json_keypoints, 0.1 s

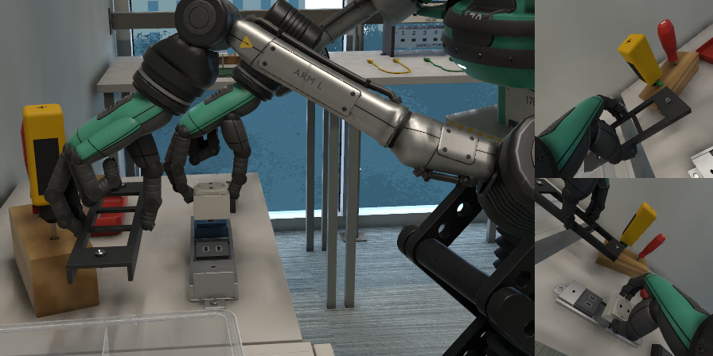R 468 -42 99, 1 0 -100, 97 -23 1, 40, tips 15 19 124, 24 73 125, 7 73 125, -10 42 56, -22 42 51. L 608 109 131, -1 0 -100, -97 24 0, 51, tips 15 -14 124, 24 -80 125, 7 -80 125, -10 -43 56, -22 -42 51. Base. Camera 690 822 394, -31 -90 -30, -94 33 -1
{"right": {"points": [466.9, -42.1, 219.4, 438.6, -34.6, 99.3, 496.8, -48.6, 99.6], "thumb": [15.5, 18.5, 124.2], "index": [23.5, 73.3, 125.2], "middle": [6.6, 73.4, 125.1], "ring": [-10.0, 42.3, 56.2], "little": [-21.7, 41.7, 51.2]}, "left": {"points": [608.6, 109.0, 251.4, 573.6, 117.1, 131.6, 642.1, 99.9, 131.2], "thumb": [14.8, -14.0, 124.5], "index": [23.8, -79.6, 125.3], "middle": [6.6, -79.6, 125.4], "ring": [-10.3, -42.9, 55.5], "little": [-22.0, -41.8, 50.6]}, "base": [0.0, 0.0, 0.000]}

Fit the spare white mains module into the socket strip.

{"right": {"points": [465.9, -41.4, 210.0, 445.0, -35.8, 89.9, 489.0, -46.8, 90.2], "thumb": [16.5, 36.4, 120.5], "index": [22.5, 63.8, 123.5], "middle": [6.3, 63.8, 122.3], "ring": [-10.4, 41.9, 56.7], "little": [-21.1, 40.8, 51.9]}, "left": {"points": [608.0, 108.1, 252.1, 580.2, 114.5, 132.2, 634.5, 100.8, 131.9], "thumb": [16.8, -35.0, 121.5], "index": [23.0, -69.7, 124.3], "middle": [5.6, -68.6, 123.4], "ring": [-10.6, -42.4, 56.1], "little": [-21.3, -40.9, 51.5]}}
